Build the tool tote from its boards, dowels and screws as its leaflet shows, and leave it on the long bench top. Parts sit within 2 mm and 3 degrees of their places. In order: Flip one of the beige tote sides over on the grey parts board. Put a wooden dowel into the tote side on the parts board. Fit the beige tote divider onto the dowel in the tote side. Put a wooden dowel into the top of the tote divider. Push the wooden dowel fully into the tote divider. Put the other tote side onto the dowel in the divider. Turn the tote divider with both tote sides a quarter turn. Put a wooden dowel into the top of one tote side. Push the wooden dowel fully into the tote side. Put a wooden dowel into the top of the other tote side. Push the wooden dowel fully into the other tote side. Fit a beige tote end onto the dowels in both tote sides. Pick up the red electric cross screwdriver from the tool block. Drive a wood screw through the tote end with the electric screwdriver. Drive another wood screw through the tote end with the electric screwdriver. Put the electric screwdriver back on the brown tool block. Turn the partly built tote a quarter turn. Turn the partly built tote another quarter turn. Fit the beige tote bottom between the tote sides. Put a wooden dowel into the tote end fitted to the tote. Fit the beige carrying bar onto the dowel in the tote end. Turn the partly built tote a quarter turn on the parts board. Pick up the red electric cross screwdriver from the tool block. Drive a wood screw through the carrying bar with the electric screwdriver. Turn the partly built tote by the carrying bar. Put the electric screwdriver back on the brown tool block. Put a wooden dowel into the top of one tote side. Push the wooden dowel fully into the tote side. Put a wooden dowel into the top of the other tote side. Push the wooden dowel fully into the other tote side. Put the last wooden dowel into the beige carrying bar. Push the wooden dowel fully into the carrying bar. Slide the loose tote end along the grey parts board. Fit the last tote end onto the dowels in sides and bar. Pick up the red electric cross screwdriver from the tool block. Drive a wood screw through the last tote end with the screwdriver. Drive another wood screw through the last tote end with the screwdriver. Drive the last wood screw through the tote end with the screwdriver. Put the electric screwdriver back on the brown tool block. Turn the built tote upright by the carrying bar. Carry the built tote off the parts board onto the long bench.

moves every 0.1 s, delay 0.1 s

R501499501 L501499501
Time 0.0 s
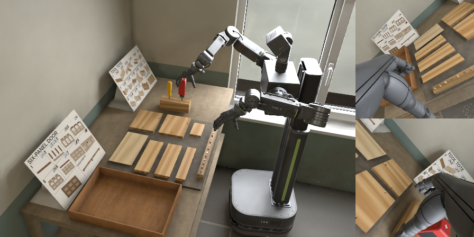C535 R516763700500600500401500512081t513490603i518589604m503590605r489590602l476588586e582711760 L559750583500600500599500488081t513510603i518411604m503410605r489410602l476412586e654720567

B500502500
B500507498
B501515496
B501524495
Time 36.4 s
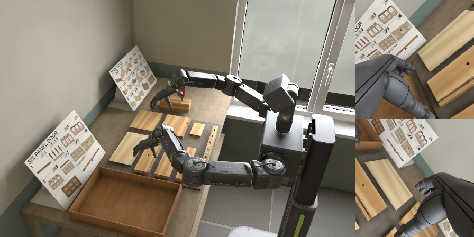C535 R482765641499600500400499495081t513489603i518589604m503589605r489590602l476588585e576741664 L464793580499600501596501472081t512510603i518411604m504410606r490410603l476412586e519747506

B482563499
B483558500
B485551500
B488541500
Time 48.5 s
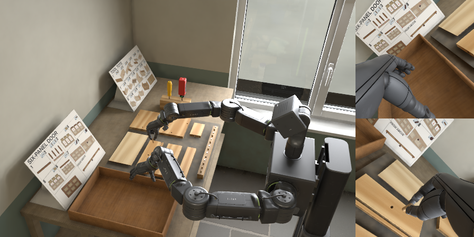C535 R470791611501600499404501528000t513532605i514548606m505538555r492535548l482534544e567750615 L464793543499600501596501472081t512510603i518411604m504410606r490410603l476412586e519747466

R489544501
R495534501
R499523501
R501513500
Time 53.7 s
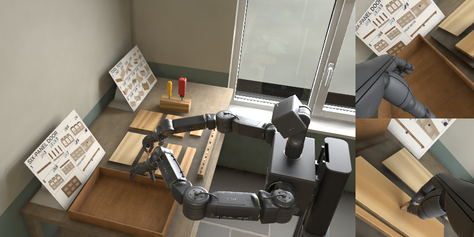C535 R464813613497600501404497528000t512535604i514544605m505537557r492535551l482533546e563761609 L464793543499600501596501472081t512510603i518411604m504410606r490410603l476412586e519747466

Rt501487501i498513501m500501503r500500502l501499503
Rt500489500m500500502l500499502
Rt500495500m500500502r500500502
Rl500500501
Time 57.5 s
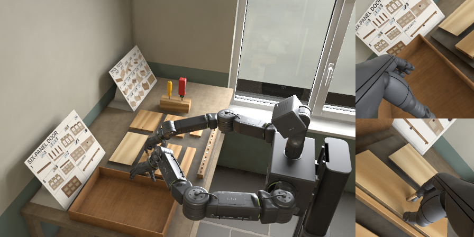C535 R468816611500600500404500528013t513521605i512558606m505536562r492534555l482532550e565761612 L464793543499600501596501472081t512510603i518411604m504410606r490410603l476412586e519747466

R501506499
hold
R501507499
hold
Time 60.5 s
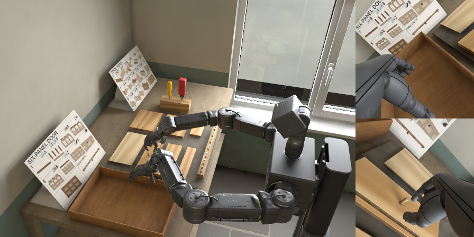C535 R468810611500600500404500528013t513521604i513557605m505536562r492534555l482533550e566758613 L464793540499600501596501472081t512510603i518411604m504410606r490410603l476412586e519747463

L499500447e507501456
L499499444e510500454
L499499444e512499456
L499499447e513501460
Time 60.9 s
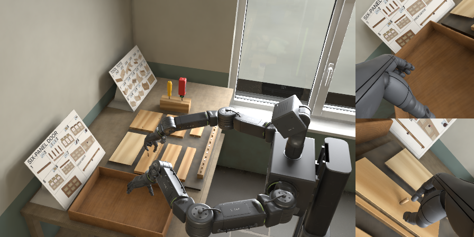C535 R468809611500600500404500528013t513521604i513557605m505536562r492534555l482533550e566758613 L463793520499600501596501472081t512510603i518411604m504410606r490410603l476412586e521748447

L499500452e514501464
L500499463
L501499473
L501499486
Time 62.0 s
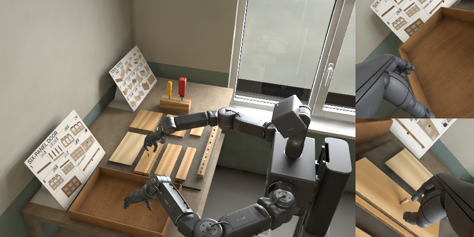C535 R468810611500600500404500528013t513521604i513557605m505536562r492534556l482533550e566758613 L462793502499600501596501472081t512510603i518411604m504410606r490410603l476412586e527748431

L501499501
hold
L501499501
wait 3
B500495500
B500483500
B501467500
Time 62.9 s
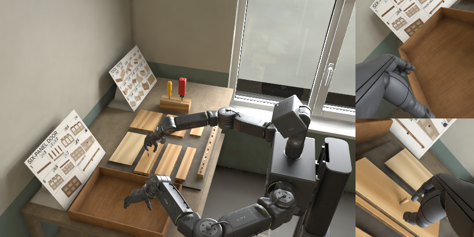C535 R468809611500600500404500528013t513521604i513557605m505536562r492534556l482533550e566758613 L462793502499600501596501472081t512510603i518411604m504410606r490410603l476412586e527748432

B501454500
B501448500
B501450500
B501461500
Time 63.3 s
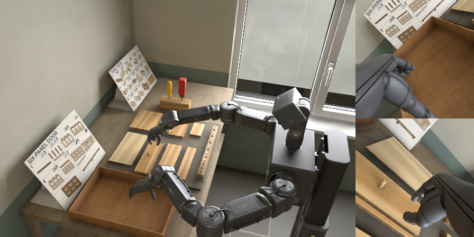C535 R473810628500600500404500528013t513521604i513557605m505536562r492534556l482533550e570758629 L466792519499600501596501472081t512510603i518411604m504410606r490410603l476412586e531748448

B501477500
hold
hold
hold
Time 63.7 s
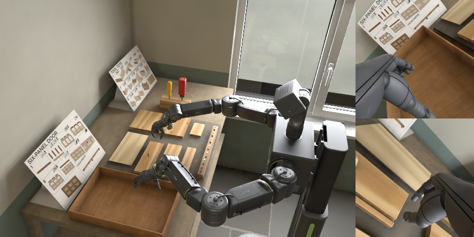C535 R476810639500600500404500528013t513521604i513557605m505536562r492534556l482533550e573758640 L470792530499600501596501472081t512510603i518411604m504410606r490410603l476412586e534748458

hold
hold
hold
hold
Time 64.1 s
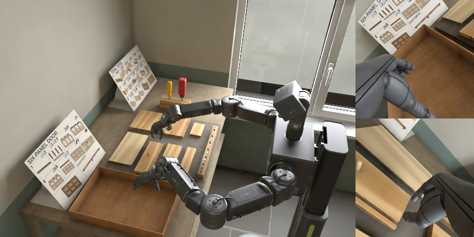C535 R475809638500600500404500528013t513521604i513557605m505536562r492534556l482533550e573758639 L469793529499600501596501472081t512510603i518411604m504410606r490410603l476412586e534748458

hold
hold
hold
hold
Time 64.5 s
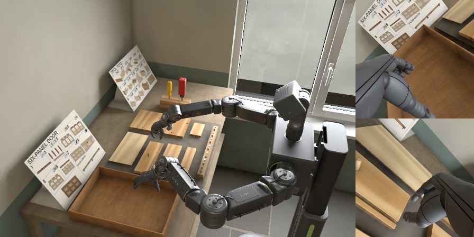C535 R475810638500600500404500528013t513521604i513557605m505536562r492534556l482533550e573758640 L469793529499600501596501472081t512510603i518411604m504410606r490410603l476412586e534748458

hold
hold
hold
hold
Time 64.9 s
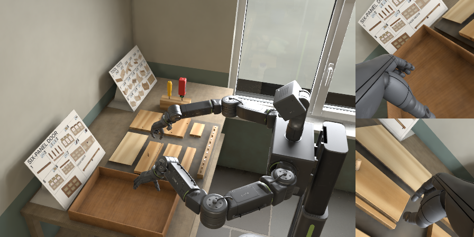C535 R475810638500600500404500528013t513521604i513557605m505536562r492534556l482533550e573758640 L469793529499600501596501472081t512510603i518411604m504410606r490410603l476412586e534748458

hold
hold
hold
hold
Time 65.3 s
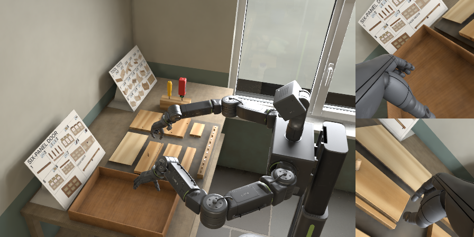C535 R475810638500600500404500528013t513521604i513557605m505536562r492534556l482533550e573758640 L469793529499600501596501472081t512510603i518411604m504410606r490410603l476412586e534748458

hold
hold
R507499504t500496500i500504500
R513498508t500491500i500509500
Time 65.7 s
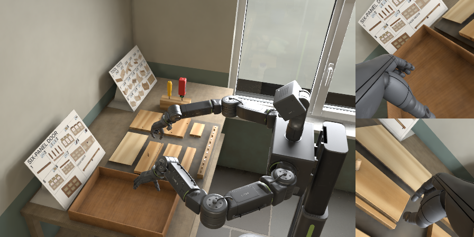C535 R475810638500600500404500528013t513521604i513558605m505536562r492534556l482533550e573758640 L469793529499600501596501472081t512510603i518411604m504410606r490410603l476412586e534748458

R525497517t500486500i500514500
R534496523t500483500i500516500
R543495530t500482500i500517500
R548495533t500486500i500513500
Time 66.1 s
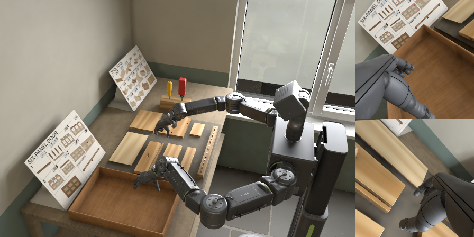C535 R483809644500600501404500528038t513505605i513574605m505536562r492534556l482533550e579757647 L469793529499600501596501472081t512510603i518411604m504410606r490410603l476412586e534748458

R550495535
R551495536
R551495536
R552495536
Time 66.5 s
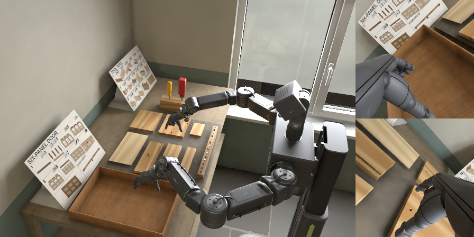C535 R500807656500600501404499528054t512494605i513585605m505536562r492534556l482533550e595756659 L469793529499600501596501472081t512510603i518411604m504410606r490410603l476412586e534748458

R551495536
R551494536
R551494535
R550495534
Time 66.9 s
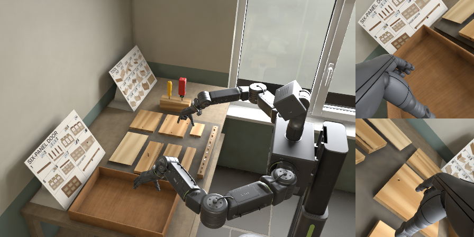C535 R517806668500600500404500528054t513494605i513585605m505536562r492534556l482533550e613755667 L469792529499600501596501472081t512510603i518411604m504410606r490410603l476412586e534748458

R546499531
R539503527500499500500
R529510520
R519514513
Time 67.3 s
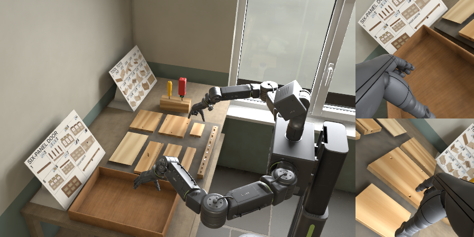C535 R533806679500600500404499528054t513494605i513585605m505536562r492534556l482533550e629753670 L469792529499600501596501472081t512510603i518411604m504410606r490410603l476412586e534748458

R510516506
R504513502
hold
R501503499
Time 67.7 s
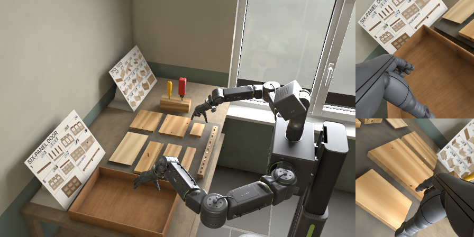C535 R536811681500600500404500527054t513494605i513585605m505536562r492534556l482533550e633754670 L469793529499600501596501472081t512510603i518411604m504410606r490410603l476412586e534748458

hold
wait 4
R500499498
R499499498
hold
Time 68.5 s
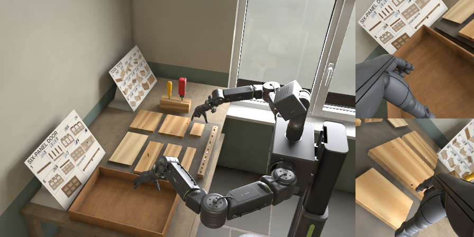C535 R536811681500600500404500527054t513494605i513585605m505536562r492534556l482533550e633754670 L469793529499600501596501472081t512510603i518411604m504410606r490410603l476412586e534748458

hold
hold
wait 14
R501501499
R501504499
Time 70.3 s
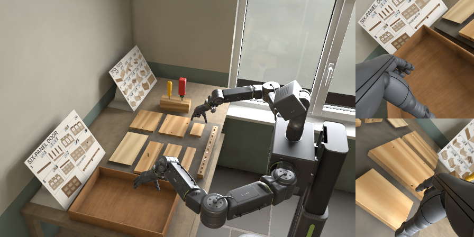C535 R536811681500600500404500527054t513494605i513585605m505536562r492534556l482533550e632754670 L469793529499600501596501472081t512510603i518411604m504410606r490410603l476412586e534748458

R501509500
R501513500
R502516500
R502517500
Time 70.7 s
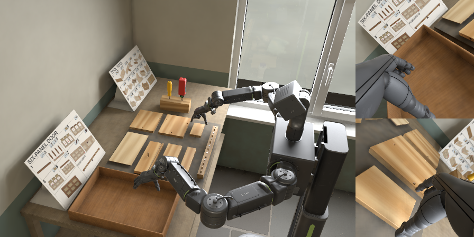C535 R536815681500600500404500527054t513494605i513585605m505536562r492534556l482533550e632755670 L469793529499600501596501472081t512510603i518411604m504410606r490410603l476412586e534748458

R502514500500501500500
R502510500
R501505499
hold
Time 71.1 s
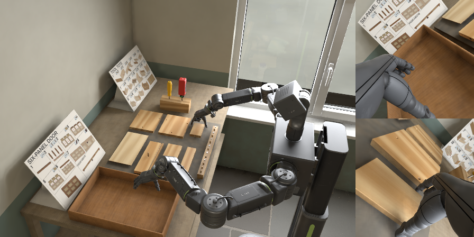C535 R536820681500600500404500528054t513494605i513585605m505536562r492534556l482533550e631756670 L469793529499600501596501472081t512510603i518411604m504410606r490410603l476412586e534748458

hold
R501499499
Rt500505500i500494500
hold
Ri500495500
Rt500503500i500495500
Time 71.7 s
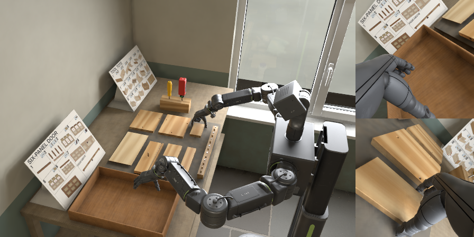C535 R536820681500600500404500528048t513498605i513579605m505536562r492534556l482533550e631756670 L469793529499600501596501472081t512510603i518411604m504410606r490410603l476412586e534748458

Rt500504500i500494500
Rt500504500
Rt500502500i500498500
Rt500505501i500495501m500500498r500500498l500500498
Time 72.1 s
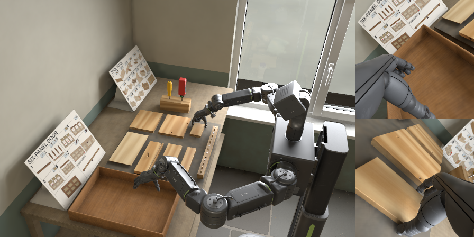C535 R536820681500600500404500528044t513500605i513576605m505536562r492534556l482533550e631756670 L469793529499600501596501472081t512510603i518411604m504410606r490410603l476412586e534748458

Rm500500497
Rt500506500i500493500r500500497
Ri500494500m500500497l501500498
Rt500506500r500500498
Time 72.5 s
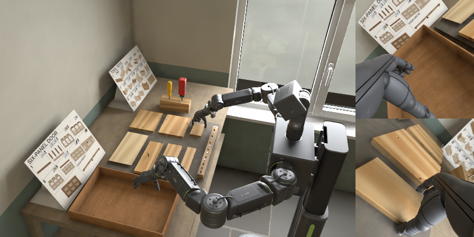C535 R536820681500600500404500528043t513500605i513575606m505536560r492534553l482533548e631756670 L469792529499600501596501472081t512510603i518411604m504410606r490410603l476412586e534748458

Rm500500498r500500498l500501498
hold
hold
hold
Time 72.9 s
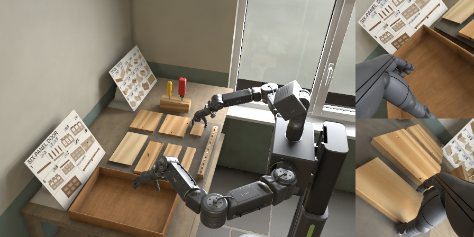C535 R536820681500600500404500528043t513500604i513575605m505536557r492534551l482534546e631756670 L469793529499600501596501472081t512510603i518411604m504410606r490410603l476412586e534748458

hold
hold
hold
R500495498
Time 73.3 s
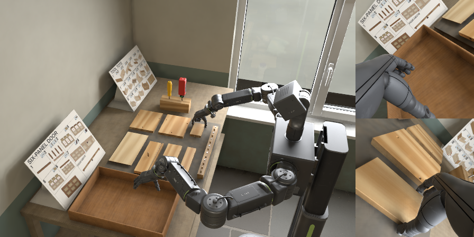C535 R536820681500600500404500528043t513500604i513575605m505536557r492534551l482534546e631756670 L469793529499600501596501472081t512510603i518411604m504410606r490410603l476412586e534748458

R500489496
R499479493500499500500
R498472489
R497466484
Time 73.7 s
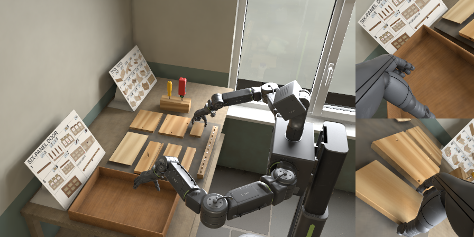C535 R536817680500600500404500528043t513500604i513575605m505536557r492534551l482534546e632756670 L469793529499600501596501472081t512510603i518411604m504410606r490410603l476412586e534748458

R495464479
R494466474
R492469470
R491474466e487493500
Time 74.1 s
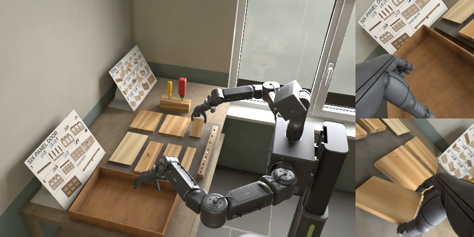C535 R534806674500600500404500527043t512500604i513575605m505536557r492534551l482534546e632754670 L469792529499600501596501472081t512510603i518411604m504410606r490410603l476412586e534748458

R490479463
R490484463
R491490465
R493494472
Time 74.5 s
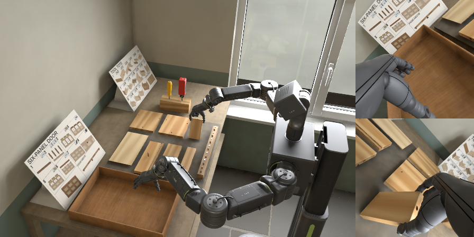C535 R531798662500600500404500527043t512500604i513575605m505536557r492534551l482534546e628752670 L469792529499600501596501472081t512510603i518411604m504410606r490410603l476412586e534748458

R496497479
R498498488
hold
hold
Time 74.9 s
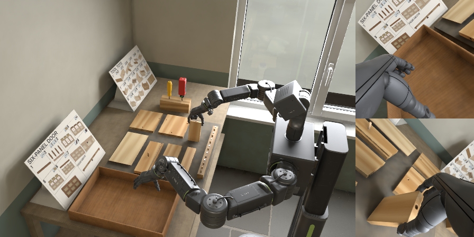C535 R528797655500600500404500528043t512500604i513575605m505536557r492534551l482534546e624752669 L469793529499600501596501472081t512510603i518411604m504410606r490410603l476412586e534748458

hold
hold
hold
hold
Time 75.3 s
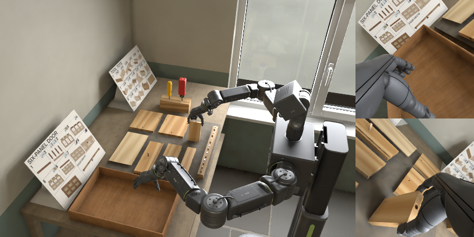C535 R528797654500600500404500527043t512500604i513575605m505536557r492534551l482534546e624752669 L469793529499600501596501472081t512510603i518411604m504410606r490410603l476412586e534748458

hold
hold
R501499499t500512501i501490500r499501499
R501497499t500519500i501482499m500501499l500500499
